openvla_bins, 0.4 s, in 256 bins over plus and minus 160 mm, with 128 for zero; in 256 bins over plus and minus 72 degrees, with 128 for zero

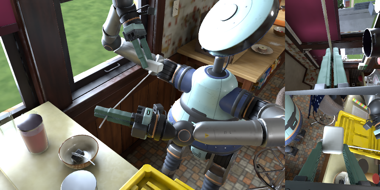R 20 -108 820, 38 92 7, -44 25 -87, 44. L -115 45 638, -97 -24 6, -16 77 61, 3. Camera 792, 3 -79 -61

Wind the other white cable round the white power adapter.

120 144 144 126 127 132 109 138 51 104 82 113 142 20
